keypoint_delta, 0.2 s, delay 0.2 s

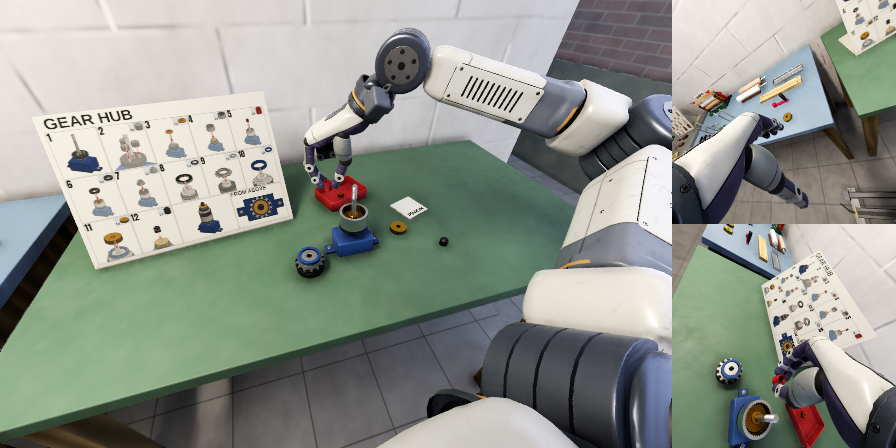R -15 268 433, -1 100 0, -97 -1 25, 9, tips 15 34 124, 23 58 125, 6 57 126, -10 42 59, -21 41 53. L -596 202 -110, 0 100 0, 58 0 -81, 96, tips 15 12 123, 21 -106 124, 4 -106 125, -13 -107 122, -28 -104 102. Base. Head -36 41. Camera 1292, 0 65 76, 100 0 0

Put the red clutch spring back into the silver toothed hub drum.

R549488505493500501510500497t500507498i500497499m500496499r500500500l500500500 L500500500
